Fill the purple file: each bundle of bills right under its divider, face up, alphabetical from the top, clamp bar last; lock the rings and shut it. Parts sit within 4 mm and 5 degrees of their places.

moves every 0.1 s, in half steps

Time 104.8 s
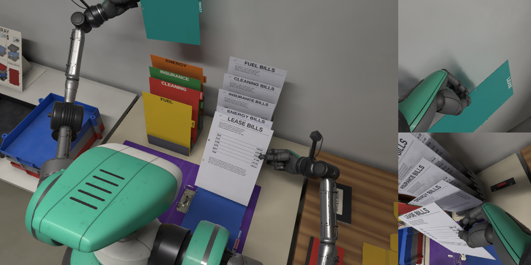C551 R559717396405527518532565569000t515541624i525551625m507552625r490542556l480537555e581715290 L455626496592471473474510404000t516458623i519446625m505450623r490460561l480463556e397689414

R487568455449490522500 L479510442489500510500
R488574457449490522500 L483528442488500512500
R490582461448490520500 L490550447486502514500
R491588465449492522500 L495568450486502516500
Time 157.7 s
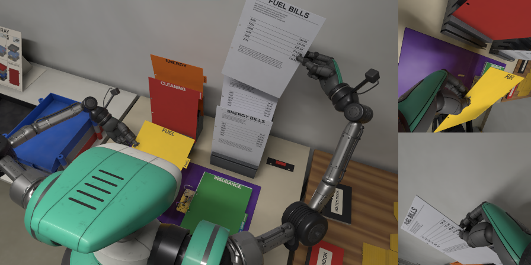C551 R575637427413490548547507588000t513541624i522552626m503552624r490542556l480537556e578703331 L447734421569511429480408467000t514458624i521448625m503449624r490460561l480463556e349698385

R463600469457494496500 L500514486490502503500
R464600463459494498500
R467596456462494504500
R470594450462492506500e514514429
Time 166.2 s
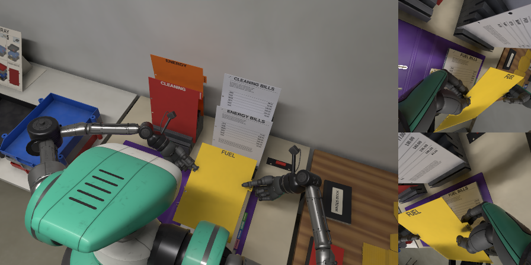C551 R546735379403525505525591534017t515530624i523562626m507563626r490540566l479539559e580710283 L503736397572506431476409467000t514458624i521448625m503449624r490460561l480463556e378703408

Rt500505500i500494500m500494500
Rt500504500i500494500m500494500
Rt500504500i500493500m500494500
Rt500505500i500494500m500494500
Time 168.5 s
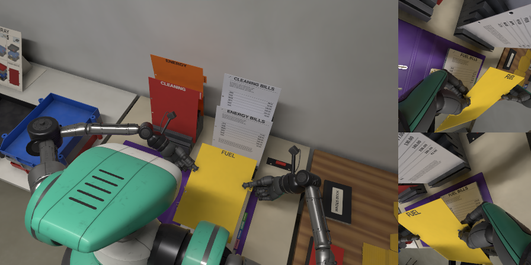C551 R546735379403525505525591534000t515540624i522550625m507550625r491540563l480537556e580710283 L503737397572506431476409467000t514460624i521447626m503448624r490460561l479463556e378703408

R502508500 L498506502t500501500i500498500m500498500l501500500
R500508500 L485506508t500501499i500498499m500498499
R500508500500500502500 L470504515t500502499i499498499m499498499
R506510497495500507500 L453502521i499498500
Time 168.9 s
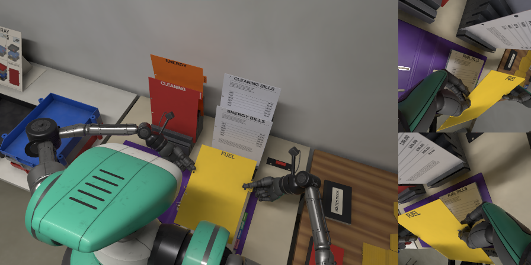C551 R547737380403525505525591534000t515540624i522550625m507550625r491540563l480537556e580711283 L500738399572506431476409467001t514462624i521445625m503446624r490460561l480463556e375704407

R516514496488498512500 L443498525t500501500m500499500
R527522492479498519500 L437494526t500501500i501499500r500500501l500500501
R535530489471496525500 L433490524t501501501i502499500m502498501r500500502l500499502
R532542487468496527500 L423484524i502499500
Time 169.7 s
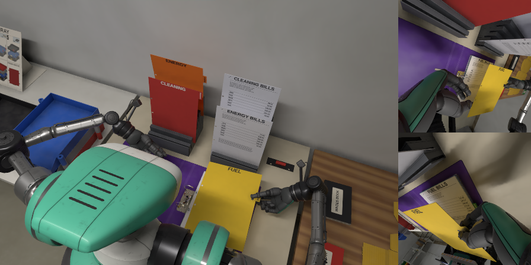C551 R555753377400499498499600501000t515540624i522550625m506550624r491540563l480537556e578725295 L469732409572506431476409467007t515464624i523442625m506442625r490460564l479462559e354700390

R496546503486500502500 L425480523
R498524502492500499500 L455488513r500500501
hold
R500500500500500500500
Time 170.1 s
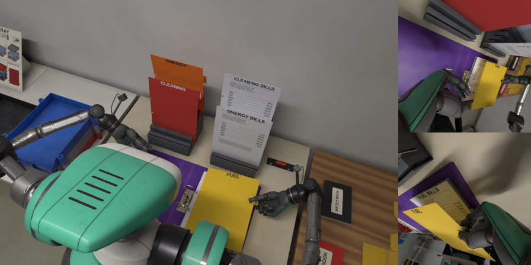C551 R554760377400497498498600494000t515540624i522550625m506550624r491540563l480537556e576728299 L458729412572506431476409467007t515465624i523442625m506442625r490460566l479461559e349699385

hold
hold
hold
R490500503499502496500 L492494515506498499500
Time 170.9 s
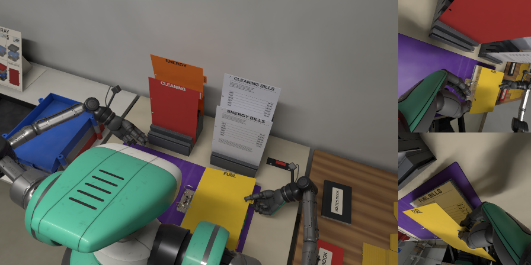C551 R550761380400506500506600494000t515540624i522550625m506550624r491540563l480537556e577728297 L453727423574513433473415454007t515465624i523442625m506442625r490460566l479461559e348698384

R488520504499502494500 L443466602541494490500
R494520501 L443466602541494490500
R498516500 L450468597539494490500e503490506
R500512500499500496500 L461468591539494490500
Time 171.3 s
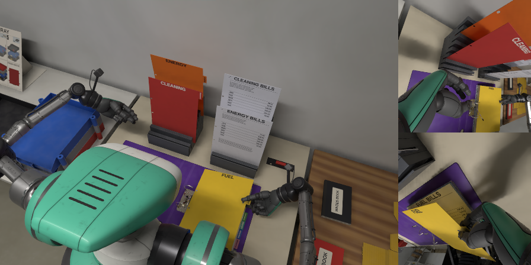C551 R549765380400509501509599494000t515540624i522550625m506550624r491540563l480537556e576729297 L442721443577525442470433432007t515465624i523442625m506442625r490460566l479461559e348697384

R498512500499500494500 L477466586541496490500
L496468580541494490500
R500502500498500498500 L514468577541494490500
L528464577545494487500
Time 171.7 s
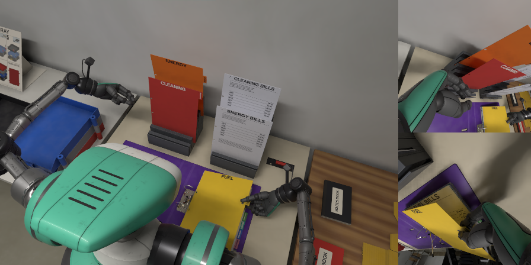C551 R548767380401512501512599493000t515540624i522550625m506550624r491540563l480537556e576729297 L440714461581534453469457415007t515465624i523442625m506442625r490460566l479461559e351696388

R500500500500500500500 L536462579549492487500
L541460583553492486500
L541462585553492486500e538510535
L538464577547492487500e540508536
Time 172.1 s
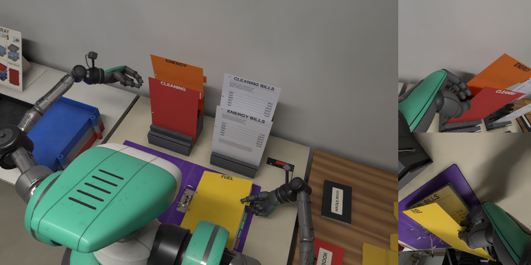C551 R548767380401512501512599493000t515540624i522550625m506550624r491540563l480537556e576729297 L447707478586541470470493405007t515465624i523442625m506442625r490460566l479461559e359698396

L532470564539492488500e535508529
L525478545529494492500
L517486530519496493500
L508492515510498497500
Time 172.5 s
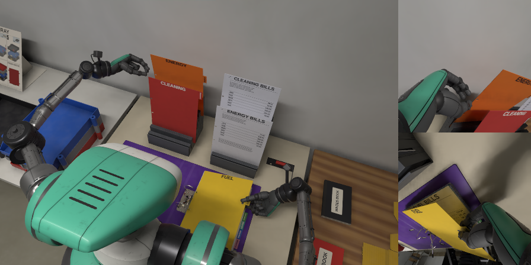C551 R548767380401512501512599493000t515540624i522550625m506550624r491540563l480537556e576729297 L452702489590540482474515405007t515465624i523442625m506442625r490460566l479461559e365700401

hold
hold
hold
hold
R500498500499502496500t503523490i498488495m499490494l500499500
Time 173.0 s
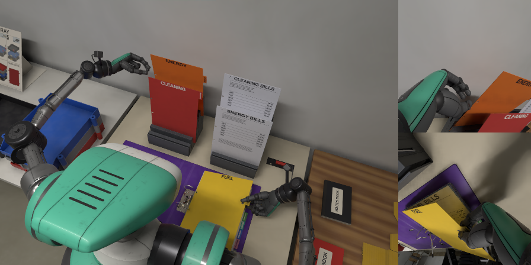C551 R548767380401512501512599493000t515540624i522550625m507550624r491540563l480537556e576729297 L453702490590540482474517405007t515465624i523442625m506442625r490460566l479461559e365700401

R500498500500502490500t501508497i499496498m500496498l500499500
R500498498501504480500t500499500i500501500m499500500l500501500
R499502496500506474500m499501500l500501500
R505508493501508465500t500499500i500502500m500502500
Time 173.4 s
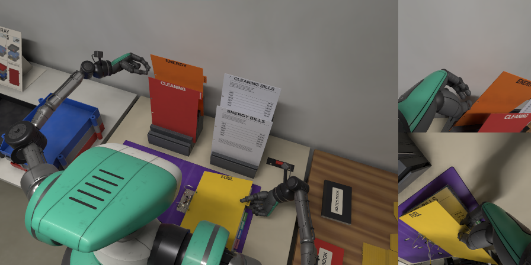C551 R548768380404526504526596492000t515537624i523552626m507551625r491540563l479538556e577726295 L453702490590540482474517405007t515465624i523442625m506442625r490460566l479461559e365700401

R509512491502510459500t500499500i500502500m500503500
R511510490501510455500t500497500i499504500m500504500
R511508490499510456500m499503500
R511504492500508460500t500499500
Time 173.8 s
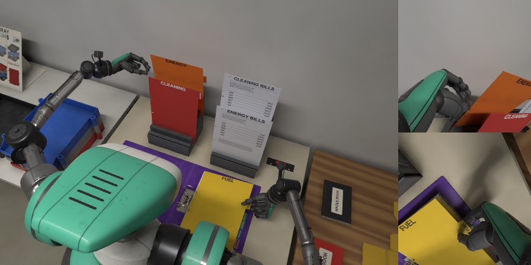C551 R551771378417554511553584490006t515535624i522556626m507556625r491540563l479538556e580718290 L453702490590540482474517405007t515465624i523442625m506442625r490460566l479461559e365700401

R511504492501508467500t500501500
R513504492501504480500
R515506492
R517506493
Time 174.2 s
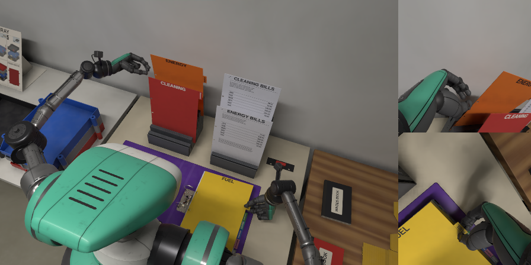C551 R554773377424564513563577489005t515536624i522556626m507556625r491540563l479538556e580714288 L453702490590540482474516405007t515465624i523442625m506442625r490460566l479461559e365700401

R517506493
R515508494
R517510491
R523500490
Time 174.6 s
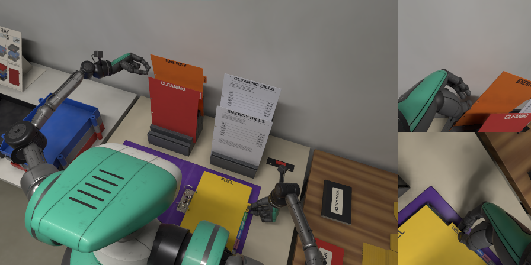C551 R558775376424564513563577489005t515536624i522556626m507556625r491540563l479538556e581713287 L453702490590540482474516405007t515465624i523442625m506442625r490460566l479461559e365700401

R529484492500500502500i501502500m500501500r500500501l500500501
R529472502503494506500m500502500r500500502
R527464518507488509500l500500501
R524456539510480515500i501501500r500500502l500500501
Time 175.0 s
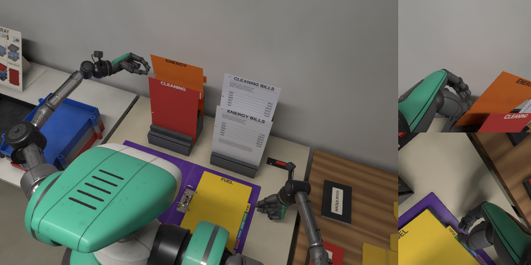C551 R563769377421560511560580495007t515536624i523558626m507558625r491540564l479538557e581711286 L453702490590540482474517405007t515465624i523442625m506442625r490460566l479461559e365700401

R524448555513474520500
R527438571518468526500l500501501
R528430579522466527500
R526428577526466524500l500501501
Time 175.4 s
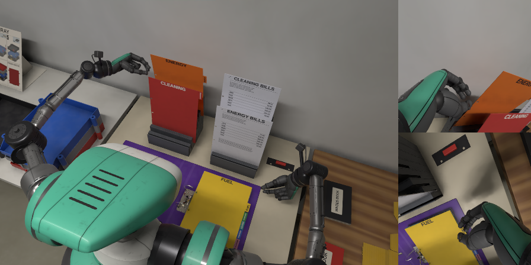C551 R569755391410544499543588518007t515536624i524558626m507558625r491540566l479538558e579722302 L453702490590540482474516405007t515465624i523442625m506442625r490460566l479461559e365700401

R523432569531470518500
R519440558539478506500l500500501
R515448548548488499500l500500501
R514454540555496492500
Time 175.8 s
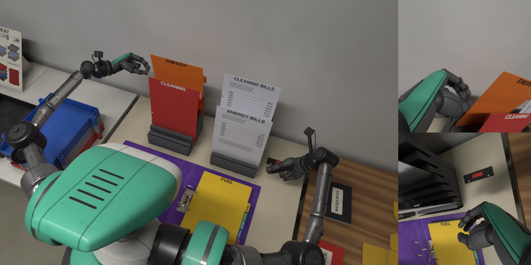C551 R572743403409542498535580549007t515536624i524558626m507558625r491540566l478539559e578723314 L453702490590540482474516405007t515465624i523442625m506442625r490460566l479461559e365700401

R514458536561500487500
R513458534564502484500e501508453
R511458535566502484500
R510458537566502484500
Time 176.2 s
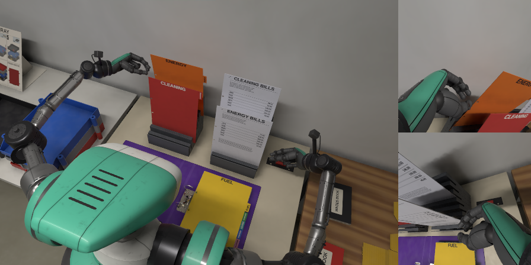C551 R575735411414547519543546578007t515536624i524558626m507558625r491540566l478539559e577725307 L453702490590540482474517405007t515465624i523442625m506442625r490460566l479461559e365700401

R509460535567502486500
R509466531559502487500
R508472527549502489500
R505478519537502492500
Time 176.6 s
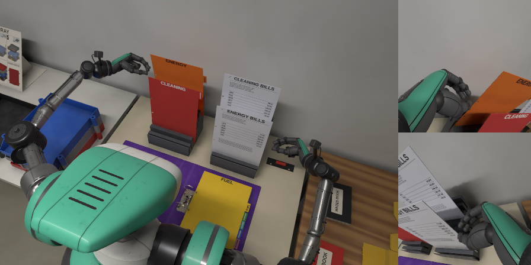C551 R577728418418544538546510588007t515536624i524558626m507558625r491540566l478539559e574732304 L453702490590540482474516405007t515465624i523442625m506442625r490460566l479461559e365700401

R504486514526502496500
hold
R500498502504500499500
hold
hold
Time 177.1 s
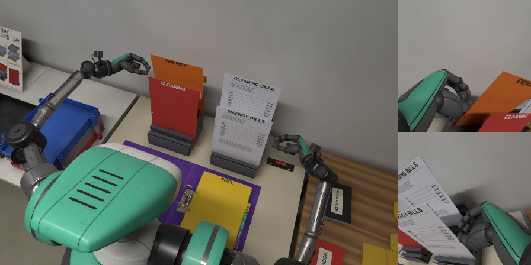C551 R578727419419541542547501588007t515536624i524558626m507558625r491540566l478539559e572735304 L453702490590540482474516405007t515465624i523442625m506442625r490460566l479461559e365700401

R486500504 L513500494
R473500510 L528500488
R464500514 L538500484
R466498513 L536500484502500500500
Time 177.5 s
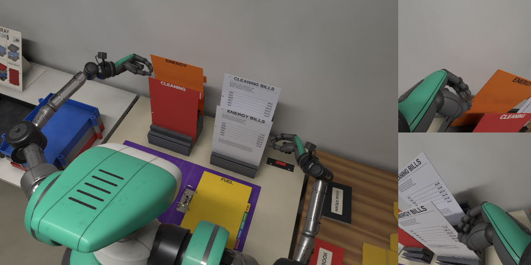C551 R573727421419541542547502588007t515536624i524558626m507558625r491540566l478539559e572736304 L457702488590540482474516405007t515465624i523442625m506442625r490460566l479461559e366700401

R468498513 L534500485
R473498510 L528500488
R483498507 L519498491
hold
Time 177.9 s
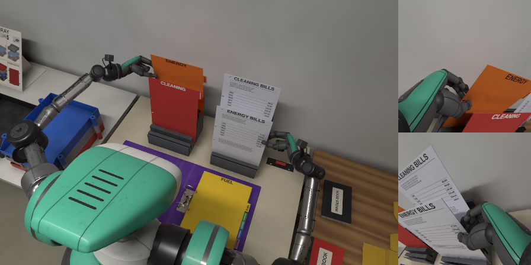C551 R568726423419541542547502588007t515536624i524558626m507558625r491540566l478539559e571736305 L463702486590540483474517405007t515465624i523442625m506442625r490460566l479461559e366700402

L500498500
hold
R500500498t500502500i500497500m500498501 Lt500497500i500502500m500503500
R499500496t500504500i500494500m500496501 L500500502t500495500i500504500m500505500
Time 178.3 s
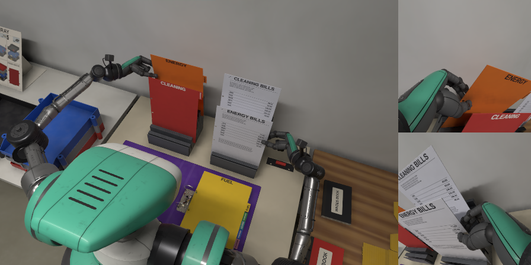C551 R568726423419541542547502588007t515536624i524558626m507558625r491540566l478539559e571737305 L463702486590540483474517405007t515464624i524442625m506442625r490460566l479461559e366700402

R497500496t500504500m500495500 L503500504m500505500
R497498496t500504500i500494499m500494499 L503498504t500495500i500504500m500505500
Rt500501500i500497499m500498499 L500498502t500497500i500504500
Rt501512495i498494497m499495497r499500499l501501499 Lt501489496i499504498m500505497r500500499l500500499
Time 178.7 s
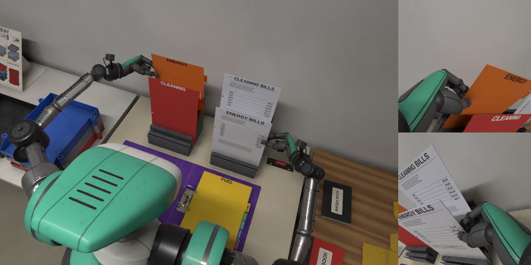C551 R567726422419541542547502588000t515538625i524552626m507553626r491540566l478539559e571737304 L464702486590540483474517405000t515461625i524447626m506447626r490460566l479461559e367700402

Rt503524489i497489495m499490494r499500497l501501498 Lt502477489i498509495m499510493r500500497l500500497
Rt505531484i496485493m498486492r500500497l501500497 Lt504469483i497513493m499514491l501500497
Rr500500497l501500497 Lt504471485r500500497
Rt504529485r500500497 Li496514494m500515492r500500498l502502499
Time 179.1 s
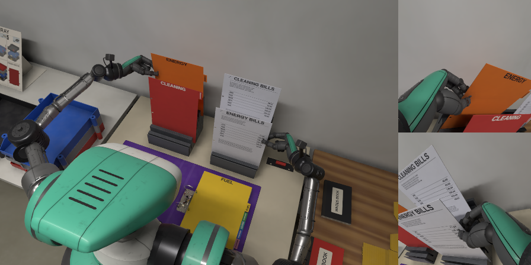C551 R567726422419541542547502588000t516541623i525551625m509552624r490540563l479539556e571737304 L464702486590540483474517405000t515458623i525447624m503448625r490460563l479461557e367700402

Rr500500497l500500498
Rr500500497l500500498
hold
Rr500501497l500501498
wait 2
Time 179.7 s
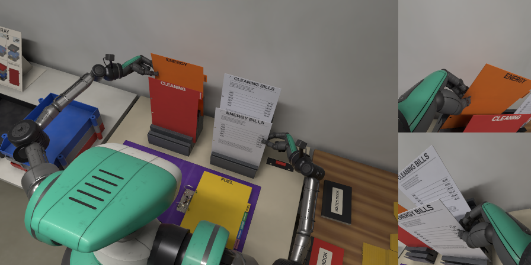C551 R567726422419541542547502588000t516541623i525551625m509552624r490541557l479540552e571737304 L464702486590540483474517405000t515458624i523447625m504448625r490460562l480463556e367700402

Rt504529485r500501499l500501499
hold
hold
Rr499501499l502498502
hold
hold
Rl501498503
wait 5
R500498500 L500498500
R502494500 L498492500
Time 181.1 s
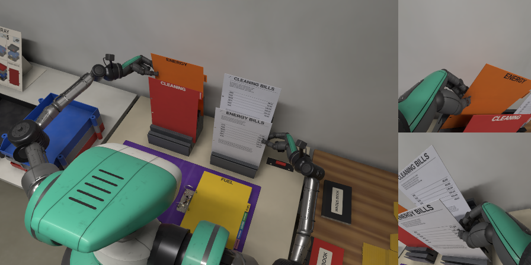C551 R567726422419541542547502588000t516541623i525551625m509552625r490542557l479537555e571737304 L464702487590540483474517405000t515458624i523447625m504448625r490460562l480463556e367700402

R508480497503500504500 L490480501497500496500
R513464494505500507500 L482468503495500493500
R515452494505502509500 L476458504495502491500
R514446496503502510500 L478450503495502491500
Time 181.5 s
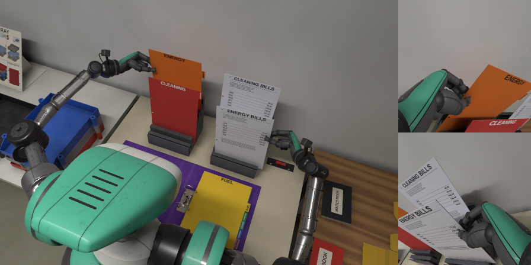C551 R569720422418537543547502588000t516541623i525551625m509552624r490542557l479537555e572736305 L461696487591536481474516405000t515458624i523447625m504448625r490460562l480463556e367700402

R512440498503500510500 L484442502495502493500
R508434501505500509500 L490438500495500493500
R506434501505500507500 L493436495497500494500e500476502
R506434501503500508500 L493436491499500494500e498478500
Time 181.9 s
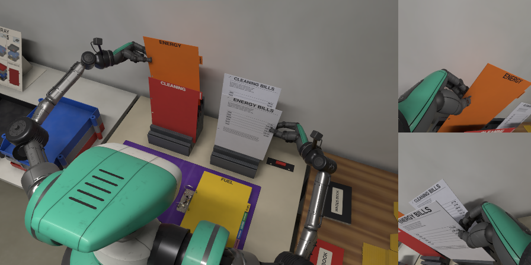C551 R571708422416531544547502588000t516541623i525551625m509552624r490542557l479537555e574732308 L458684487593531480474514404000t515458624i523447625m504449625r490460562l480463556e367696403

R502434500499500508500 L492432487e495476497
R497438494496502511500 L491428483499500496500e495476497
R482466476487502510500 L491420481501502496500e497472496
R469502458477500510500 L491416479
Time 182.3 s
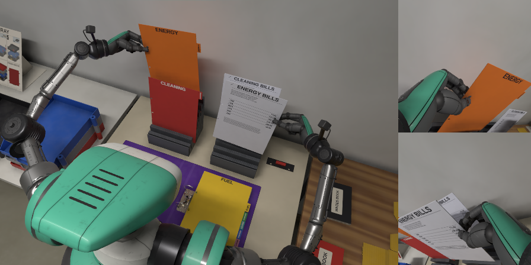C551 R571696420414528544548508588000t516541623i525551625m509552624r490542557l479537555e576728309 L457670484594529480475515404000t515458624i523447625m504449625r490460562l480463556e366691402

R462530447467498511500e512480448 L493414481
R464540447463496512500 L493412481
R473544456463494512500 L493406483502500498500
R482544462462492514500 L491400483
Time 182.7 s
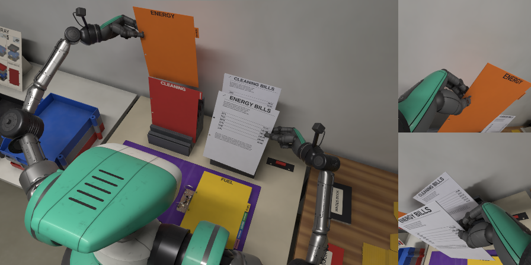C551 R563704410411531535544532584000t516541623i525551625m509552624r490542557l479537555e578724300 L455652481594528479474516405000t515458624i523447625m504449625r490460562l480463556e368685402

R491550465458490516500 L493404483500500500500
R492556463454490519500 L493416483494500503500
R492564459451488522500 L493442481485500506500
R489570457447488522500 L493468481475500508500
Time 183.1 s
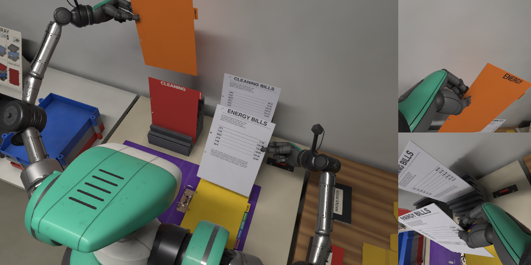C551 R561715402406527519533562571000t516541624i525551625m509552624r490542557l479537555e579722298 L454635477593529478474511404000t515458624i523447625m504449625r490460562l480463556e373676403

R488576457447488522500 L495496482471498510500e505470495
R488578457446490520500 L502518486471500510500e501480496
R487584455448492520500 L506540487472500512500
R487590453448492520500 L512556486470500513500
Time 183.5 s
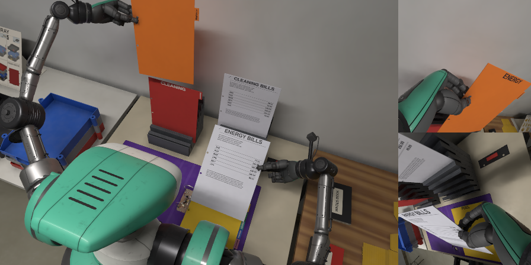C551 R559731393402517504517588544000t515541624i525551625m509552624r490542557l479537555e579722299 L454638474591531472474490404000t515458624i523447625m504449625r490460562l480463556e373673402

R486598449449494522500 L511570482472502512500
R486598449448494520500 L511572476473504510500
R487594453452496519500 L503574467475504510500
R488582459458496516500 L496574460475506510500
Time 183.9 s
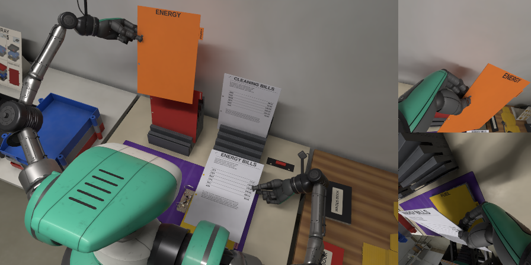C551 R556750383400503497502599511000t515541624i525551625m509552624r490542557l479537555e577726299 L456652469588532465474469408000t515458624i523447625m504449625r490460562l480463556e369677401

R489560467469498511500 L490584449473508510500e460524478
R492538477481498507500 L489592441471510510500
R496520488490498503500 L488604433468510513500
L488608431468510513500
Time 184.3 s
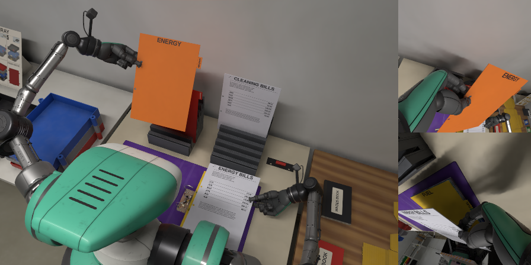C551 R554760377400496495496600495000t515541624i525551625m509552624r490542557l479537555e576729300 L454671457583530454473450418000t515458624i523447625m504449625r490460562l480463556e361683397

L488610431468512513500
L488608433467512511500
L490608433467510511500
L490610435470510513500
